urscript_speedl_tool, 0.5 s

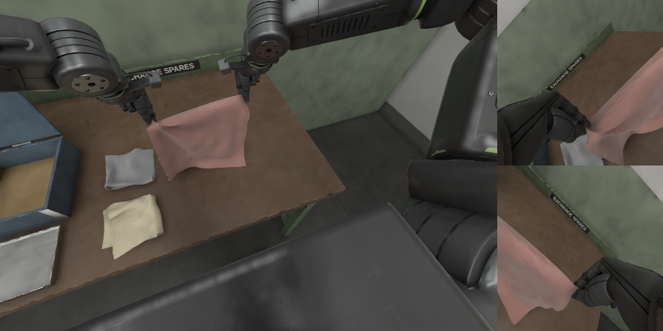R -8 323 407, 4 99 -10, -36 11 93, 0, tips 12 37 104, 20 39 104, 5 42 107, -9 36 47, -18 35 42. L -235 322 327, 3 99 -10, 31 -11 -95, 0, tips 10 -38 103, 20 -40 105, 5 -42 106, -9 -36 47, -18 -35 43. Base. Head -20 58. Camera 545, 0 85 53, 100 0 0

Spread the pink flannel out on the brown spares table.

speedl(in_tool([-0.002, 0.068, 0.041, 0.02, 0.01, 0.02]), a=5) # right
rq_move(255) # right
set_thumb([0.000, 0.000, 0.000]) # right
set_index([0.000, 0.000, 0.000]) # right
set_middle([0.000, 0.000, 0.000]) # right
set_ring([0.000, 0.000, 0.000]) # right
set_little([0.000, 0.000, 0.000]) # right
speedl(in_tool([-0.002, -0.069, 0.040, -0.02, 0.00, -0.02]), a=5) # left
rq_move(255) # left
set_thumb([0.000, 0.000, 0.000]) # left
set_index([0.000, 0.000, 0.000]) # left
set_middle([0.000, 0.000, 0.000]) # left
set_ring([0.000, 0.000, 0.000]) # left
set_little([0.000, 0.000, 0.000]) # left
set_base([0.000, 0.000, 0.000])
set_head([0.00, 0.00])
